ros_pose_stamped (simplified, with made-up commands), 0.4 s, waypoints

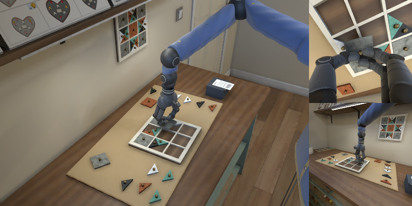R 730 -349 64, 3 1 -100, 60 80 3, 0, tips 0 -14 159, 15 13 161, -15 4 157. Base. Camera 444 764 1004, 24 -77 -58, -96 -29 -1
pose: {position: {x: 0.7296, y: -0.3493, z: 0.0638}, orientation: {x: 0.316, y: 0.949, z: 0.012, w: 0.014}}
gripper: {position: 0.0000}
thumb: {thumb_x: 0.0000, thumb_y: -0.0141, thumb_z: 0.1587}
index: {index_x: 0.0152, index_y: 0.0125, index_z: 0.1609}
middle: {middle_x: -0.0152, middle_y: 0.0037, middle_z: 0.1567}
base: {forward: 0.0000, left: 0.0000, turn_left: 0.000}

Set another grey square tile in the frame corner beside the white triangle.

pose: {position: {x: 0.6391, y: -0.3520, z: 0.0627}, orientation: {x: 0.254, y: 0.967, z: 0.017, w: 0.014}}
thumb: {thumb_x: 0.0000, thumb_y: -0.0078, thumb_z: 0.1549}
index: {index_x: 0.0152, index_y: 0.0027, index_z: 0.1562}
middle: {middle_x: -0.0152, middle_y: 0.0041, middle_z: 0.1565}
